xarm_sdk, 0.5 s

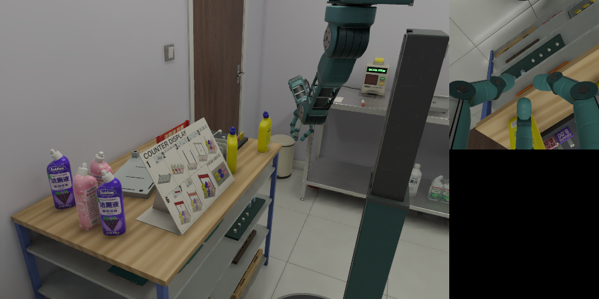R 265 -392 147, 13 17 -98, 88 44 19, 26, tips 0 -22 153, 18 11 152, -18 11 152. Base. Camera -42 1054 718, 39 -83 -41, -90 -43 2
arm.set_servo_cartesian([264.8, -391.5, 146.6, 168.9, -5.3, 117.9])
arm.set_gripper_position(149)
arm.move_thumb(0.0, -21.8, 152.5)
arm.move_index(18.2, 10.5, 152.1)
arm.move_middle(-18.2, 10.5, 152.1)
base.move(0.0, 0.0, 0.0)

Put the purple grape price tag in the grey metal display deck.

arm.set_servo_cartesian([312.2, -367.4, 162.0, 163.9, -5.8, 134.8])
arm.set_gripper_position(152)
arm.move_thumb(0.0, -21.6, 152.5)
arm.move_index(18.7, 10.4, 152.2)
arm.move_middle(-18.7, 10.4, 152.2)
base.move(0.2, 0.0, 0.0)
